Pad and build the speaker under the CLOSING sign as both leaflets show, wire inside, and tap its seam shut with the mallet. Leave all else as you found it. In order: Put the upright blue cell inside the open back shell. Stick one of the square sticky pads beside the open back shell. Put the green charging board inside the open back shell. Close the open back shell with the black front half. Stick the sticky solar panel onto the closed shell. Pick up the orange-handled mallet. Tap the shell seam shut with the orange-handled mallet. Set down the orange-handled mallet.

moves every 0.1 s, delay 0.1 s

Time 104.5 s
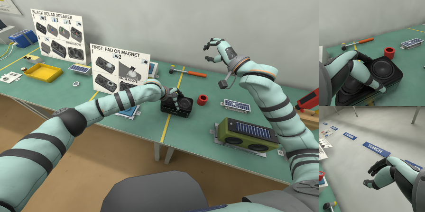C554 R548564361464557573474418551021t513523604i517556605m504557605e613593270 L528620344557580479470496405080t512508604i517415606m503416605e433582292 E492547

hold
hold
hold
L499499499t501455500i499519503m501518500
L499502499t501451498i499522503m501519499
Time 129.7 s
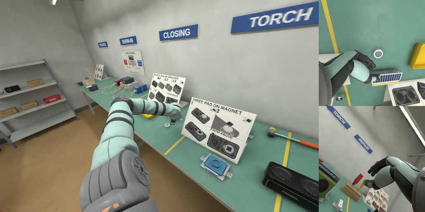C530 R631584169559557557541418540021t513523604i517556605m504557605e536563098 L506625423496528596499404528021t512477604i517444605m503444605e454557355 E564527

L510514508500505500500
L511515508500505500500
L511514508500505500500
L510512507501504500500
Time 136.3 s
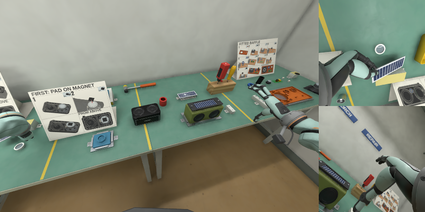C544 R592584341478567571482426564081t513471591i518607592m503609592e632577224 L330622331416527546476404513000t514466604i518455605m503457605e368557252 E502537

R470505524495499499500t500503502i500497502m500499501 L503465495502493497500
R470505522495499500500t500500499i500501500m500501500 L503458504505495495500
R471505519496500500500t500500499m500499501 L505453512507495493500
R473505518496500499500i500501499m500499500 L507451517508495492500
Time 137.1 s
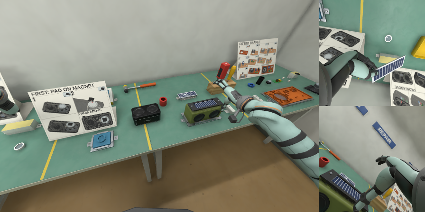C544 R567591360479577561479436574081t513472593i518606593m503606594e619592254 L337586339415538536456411490000t514466604i518455605m504457605e368542251 E502537

R476504512496500499500t500504502i500497501m500498501 L520461514510491489500t499489496i499506498
R476504511496500499500t500500501i500501500m500499501 L520464513510491488500
R477503509496500500500t500501500i500498501 L521469512510492488500t500488495i500507497
R478503509497500500500t500505503i500495503m500497501 L522473511510491488500t500490496i500507497
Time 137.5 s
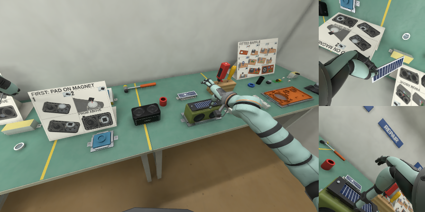C544 R555593365480581556478441578081t513475594i518605594m503605595e612595264 L346570346418548531443423470000t513466604i517455605m504456605e370541255 E502537

R479504508497499499500t500499500i500499500m500499500 L522476509509491488500
R479504507497499499500t500499499i500502499 L523479508509491488500
R478503506497500500500t500499499i500501500m500500501 L524482506509490487500
R479503506497500500500t500499499i500502499m500501500 L524485505508491487500
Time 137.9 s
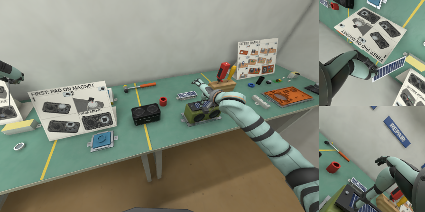C544 R545596369480584551477445580081t513475594i518603595m503604596e604596272 L356561350424559527436440451000t513467604i518455605m504456605e371540259 E502537

R479504505497500499500t500502502i500498501m500499500 L524487505508491487500
R480503505497500499500t500499500i500500501m500500501 L525490504508490487500
R480503504497500500500t500501500i500498501m500499501 L526492502507490487500e501497500
R481503503497500500500t500506503i500494503m500496502 L526493501507491487500t499488496e501495501
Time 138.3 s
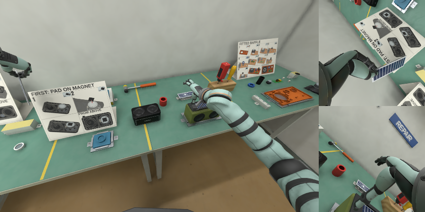C544 R536598372481586547477450583081t513476595i518603596m503604596e596597278 L367557352433571524435460435000t513467604i518455605m504456605e372539261 E502537

R481502503497499500500t500501500i500500499m500499500 L526496501507491487500t500487495i499507497
R481503502497499499500t500499500i500502499 L526498500506490487500t500485494i499508497m500505498
R481503502497500499500i500501500m500501500 L527499500506490487500t500484494i500509497
R482503501497500500500t500504502i500495503m500497501 L526501499506491487500t500485494i500509496
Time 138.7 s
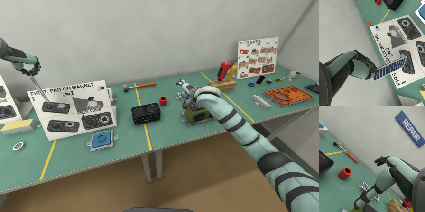C545 R527600373482589542475454585081t513477596i518602596m503602597e589597282 L379556353445581522440480423000t513466604i517455605m504456605e372537259 E502537

R489501500t500499499i500499500m500500501 L516500498504495492500m500505497
Rt500499499i500502499m500501500 L506499498
R501498498500500500500 L502498499500500499500t500487495i499507497
Lt500490496i499506498m500504498
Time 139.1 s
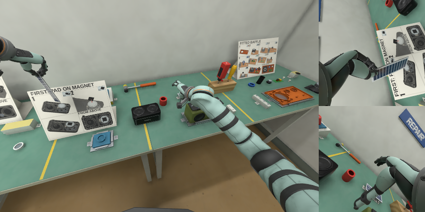C545 R523601373482590540475456586081t513477596i518601597m503602598e585597285 L384557353452585522444489418000t513466604i518455605m504456605e372537258 E502537

hold
hold
R501498499
R502498499 L501498498
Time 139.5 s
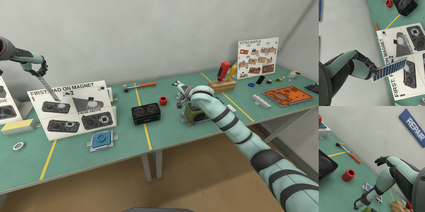C545 R523601373482590540475456586081t513477596i518602596m503603597e585597285 L384557353452585522444489418000t513466604i517455605m504456605e372537258 E502537

R503498499
hold
hold
hold
R493501500499500500500 L513501498503495495500
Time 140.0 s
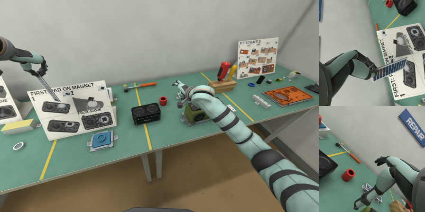C545 R523601373482590540475456586081t513477596i518602596m503603597e585596285 L384557353452585522444489418000t513466604i517455605m504456605e371537258 E502537

R484503500497500500500 L525505497505491489500
R481503500497500499500 L528507496505490487500t499489496i500507497
R481503500497500499500 L528508496505490486500t500487495i500508497
R482502499497500500500 L529509496505490486500t500485494i500509496m500505498
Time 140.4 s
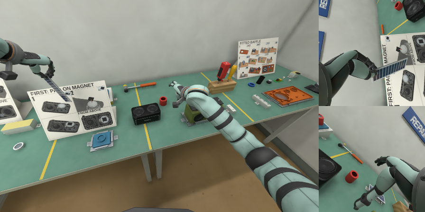C545 R517602374482591537475459588081t513477596i518602596m503603597e580596287 L393560352461590522453501412000t513466604i517455605m504456605e371537257 E502537

R483502498498500500500 L530510495505490486500
R483503498498499499500 L531512494505490486500
R482503498497499499500 L530513494505490486500
R482502497497500500500e485494505 L530514494504490486500
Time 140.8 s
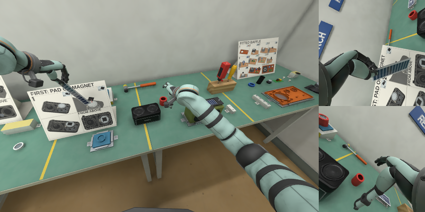C545 R509604374483593533474463589081t513477596i518602596m503603597e574596289 L407565351477594524469517406000t513466604i518456605m503456606e371538256 E502537

R483502497497500500500 L530515494504490485500
R483502496 L531517493504489485500
R483503495498500500500 L531518492504489486500
R484503495497500500500 L531519492504490486500
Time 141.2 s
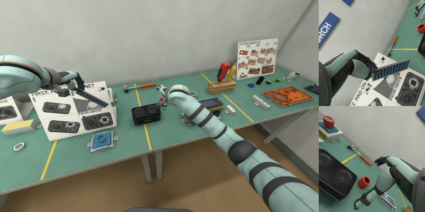C544 R501607373483594529474467591081t513477596i518602596m503603597e567595291 L420574349494596528490527404000t513466604i518456605m503456606e371543259 E502537

R484502494497500500500 L532520492504490486500
R487501494498500499500 L532521492504490486500
R490500495 L533523491503490486500
R493500496499500500500 L533523490503489486500
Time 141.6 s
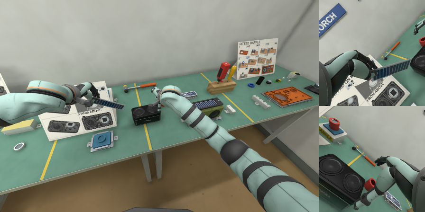C544 R494609371484595525474471592081t513477596i518602596m503603597e561595292 L434583346510594534511533406000t513466604i518456605m503456606e373553264 E502537

R496500497 L533524490504489486500
L534525490504489486500
L535527489503489486500
L535529488503490486500t501485494m501506497
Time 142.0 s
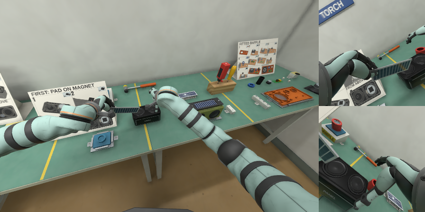C544 R491609370484596524474472592081t513477596i518602596m503603597e559595292 L449595342523588542534533412000t513466604i518456605m503456606e380571272 E502537

L534530488503490487500
L535532487503490487500t501487495i499507497
L535533487503490487500t501490496i499505498m500505497
L531533489503491489500e538549482
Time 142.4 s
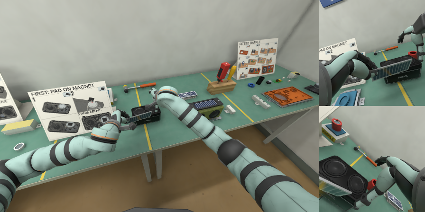C544 R491609370484596524474472592081t513477596i518602596m503603597e559595292 L465609338534580550554527420000t513466604i519456605m504456606e394594273 E502537

L524531492503493491500e534543476
L514526498502496494500t501488496i499506498e521527481
L505521504t501487495i499507497e510512489
L499517508t500489496i499506497m500504498
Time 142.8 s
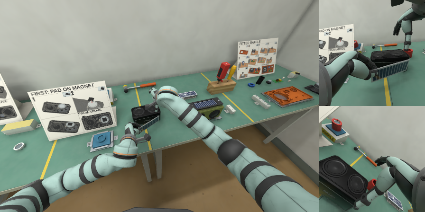C545 R491609370484596524474472592081t513477596i518602596m503603597e559595292 L475622335539573556566521428000t513467604i518455605m503456605e407612265 E502537

L497512510500500500500t501488496i499507497
L497506510t501490496
L497501509
L498498506
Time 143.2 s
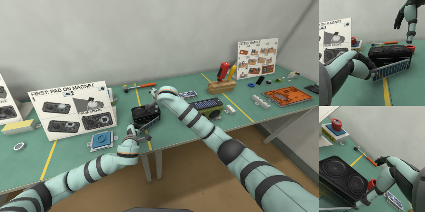C545 R491609370484596524474472592081t513477596i518602596m503603597e559595292 L475629340539573556566521428000t513466604i517455605m503456605e407612264 E502537

L500498503
hold
L500498499
hold
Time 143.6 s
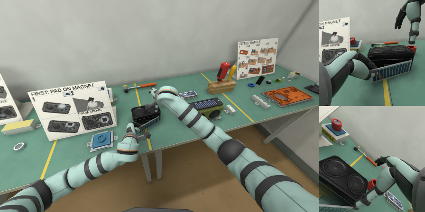C545 R491609370484596524474472592081t513477596i518602596m503603597e559595292 L474629342539573556566521428000t513467604i517455605m503456605e407612266 E502537

hold
R501501499 L500498500
R501504499 L499498501500502499500t501489496
R501507498e503499501 L499499503501503499500
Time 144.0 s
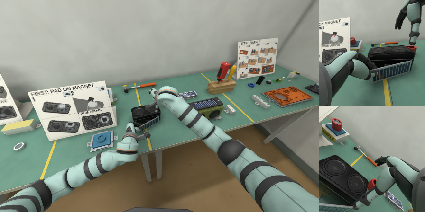C544 R491610370484596524474472592081t513477596i518602596m503603597e559595292 L474629342539573556565521427000t513467604i517455605m503456605e407611266 E502537

R500510498e505498501 L498499504501504498500
R501511498 L497498504500504498500
R500511498 L497498503500504498500
R500511499e503499500 L498498503500504498500
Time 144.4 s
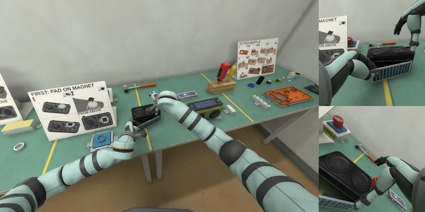C544 R491615370484596524474472592081t513477596i518602596m503603597e561595291 L473629344544571554562520424000t513466604i517455605m503456605e403608267 E502537

R501512499e504498501 L499499503501503499500
R501513499 L500499502
R501514498 L500498500500501500500
R501513498 L500498499
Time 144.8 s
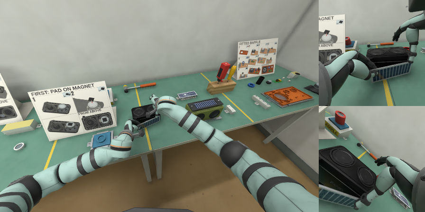C544 R491622370484596524474472592081t513477596i518602596m503603597e562596291 L472629345547570553559519422000t513466604i517455605m503456605e401606267 E502537

R501511499t500502502i500497502m500497502
R501509499t500505504i500495504m500495504
R501507499t500505503i500495503m500495503
R500503499i500494504m500494504
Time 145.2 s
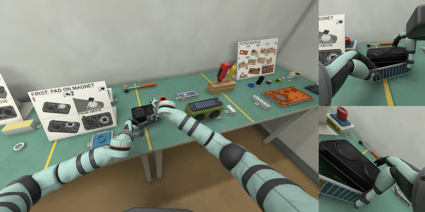C544 R491627370484596524474472592081t513480598i518599599m503599600e561598289 L472629345548571552558519421000t513466604i517455605m503456605e400606267 E502537

Rt500502501i500493504m500494503
Rt500502501m500495503
Ri500499500m500494503
Rt500502501m500495502
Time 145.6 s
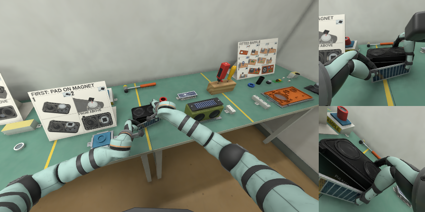C544 R491628370484596524474472592081t513483600i518595602m503593604e561598289 L472629345548571552559519421000t513466604i517455605m503456605e400606267 E502537

Rt500503502m500499500
Rt500502501i500494503m500498500
Rt500507502i500490504m500496501
Rt500513503i500487504m500493501
Rt501516504i500486504m500492501
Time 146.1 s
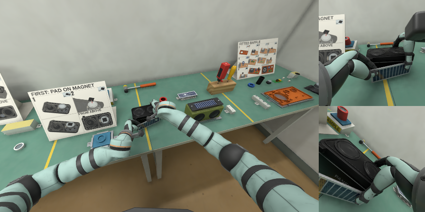C544 R491628370484596524474472592081t512484600i518594602m503592604e561598289 L472629345548571552559519421000t513466604i517455605m503456605e400606267 E502537

hold
R501499499500500500500 Lt500489496i499508496m501506497
Lt501487495i499510496
Ri499488504 Lt501485495m501507497
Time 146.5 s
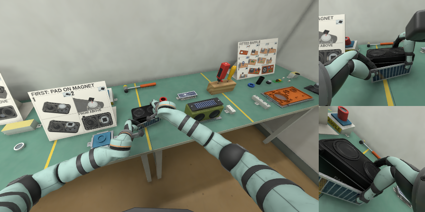C544 R491628370484596524473472592081t512485601i518592602m504590605e561598289 L472629345548570552559519421000t513466604i517455605m503455605e400606268 E502537

Rt502514503 Lt501485494i500511495
Rt503514503
Ri498487503 Li500512495m500508496
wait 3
Rt503514503
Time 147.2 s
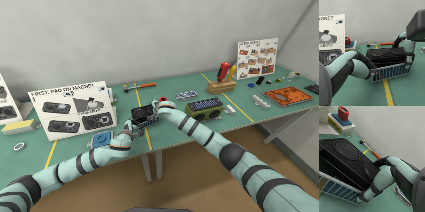C544 R491628370484596524473473592081t512486601i518592602m503590605e561598289 L472629345548570552559519421000t512465604i517455605m503455606e400606268 E502537

hold
hold
Rm499493501
Rt504513503
hold
hold
hold
Ri498488504
Rm500493501
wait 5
Rt504513503
Ri498487503
hold
hold
Ri498488503
hold
Lt501487494i499512494m501509495
hold
hold
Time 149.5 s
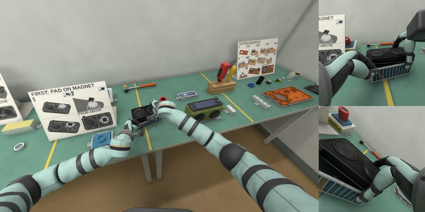C544 R491628370484596524472473592081t513486601i518592602m504590605e561598289 L472629345548570552559519421000t512465604i517455605m503455606e400606268 E502537

hold
Rt503513503
hold
hold
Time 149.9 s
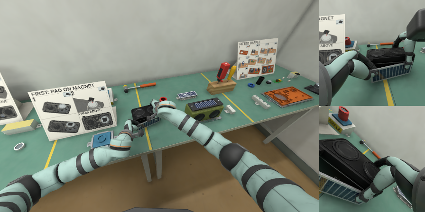C544 R491627370484596524472473592081t514486601i518592603m504590605e561598290 L472629345548570552559519421000t512466604i516455604m502456605e400606268 E502537

hold
Rm500493501
Rt502513503i498489503
hold
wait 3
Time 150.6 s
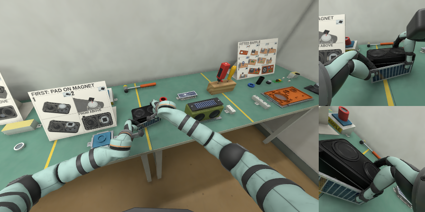C544 R491627370484596524473473592081t514486601i518591603m504590605e561598290 L472629345548571552559519421000t512466604i516455604m502456605e400606268 E502537

hold
L502499498t501489496i501508496m501506497
L503499497500497500500t500496499i500503499m501502499e505503501
Rt502512503 L503498496500493500500t500501500i499500500m500499500e511508500
Rm500493501 L504498496500491500500t500502500i499499500m500499500e517514497
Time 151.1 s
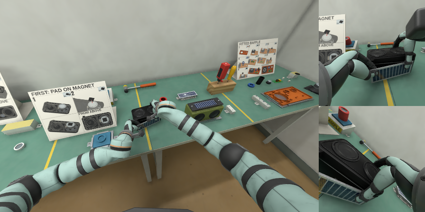C544 R491627370484596524473473592081t513486601i518591603m504589605e561598290 L472629345547571553560519422000t512466604i517455604m502455605e401606268 E502537

L504499496500489500500t500500499i500501500m500501500e523520492
Rt502512503i498490503 L503498496500488500500t500501500i500501499m500501499e526520491
L503498497500489500500t500503500i500499499m500500498e526518490
L503499498501493500500t500508501i500492499m500492498
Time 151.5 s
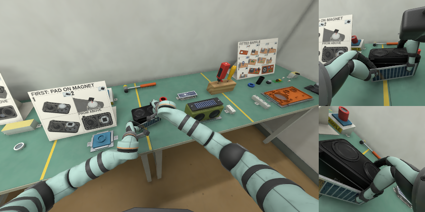C544 R491627369484596524472473592081t513485601i518591603m504590605e561598290 L473629344538571560571519432002t512467603i516453605m502452606e410614265 E502537

Rt501513503 L501499498501496500500t501508501i501491500m500491498
L498498497i502491500m501493499
Ri499490503 L496498496i502495500m502497499
Rt499512503 L495498496i502496500m502500499
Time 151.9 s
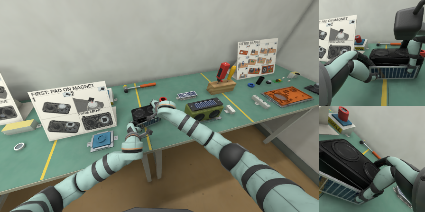C544 R491627370484596524473473592081t515485601i517591603m504589605e561598290 L473629344534570563576519438019t512475604i517444605m502442605e414617262 E502537

Rt498512503 L494498496t500501500i502498501m502502499
Rt497512503 L493499496i501501501m501503499
L492499495i499504500m500504499
Rt496513503 L491498493i499505500m500505499
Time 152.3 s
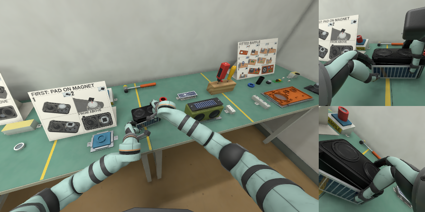C544 R491627370484596524473473592081t516485601i518591603m504589605e561598290 L471629342534570563576519438023t513476604i519440605m505441605e412617261 E502537

L489497491m499504500
L488498490i499505500m499501501
Rt498514503i499488504m501491502 L489499491i500501500
L491499493
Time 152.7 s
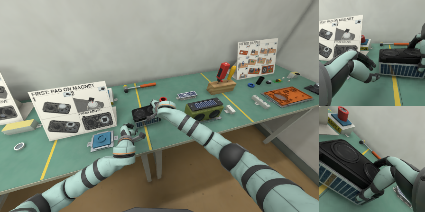C544 R491627370484596524473472592081t513487602i518590603m503588605e561598290 L466629339534570563576519438018t513476604i518445606m504445605e408616257 E502537

Rm501491501 L495499496
L498498498
L500498499
hold
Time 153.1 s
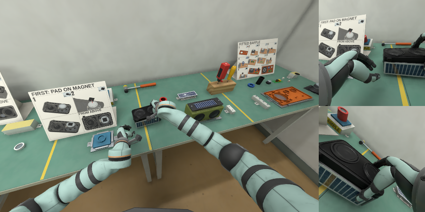C544 R491627370484596524473472592081t513487602i517590604m504587606e561598290 L463629337534570563576519438019t512476604i518445605m504445605e405616255 E502537

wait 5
Ri500489503
hold
hold
Rm500492501
hold
Rt498514502 Lt508497500i500492501m500498501
Lt529484495i501475500m499485504
Lt541468484i503454491m499458501
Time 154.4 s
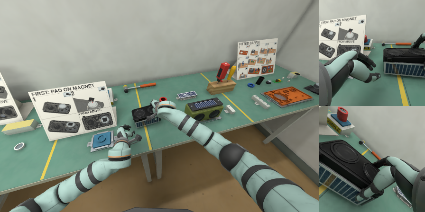C544 R491627370484596524473472592081t513488602i518591604m504588606e561598290 L463629337534570563576519438020t517475605i518440606m504443606e405616255 E502537

Lt534456470i504447478m500437485
Lt508452463i503465481m501445476
Lt493464471i501483487m501468479
Lt494483485i500494494m500492493
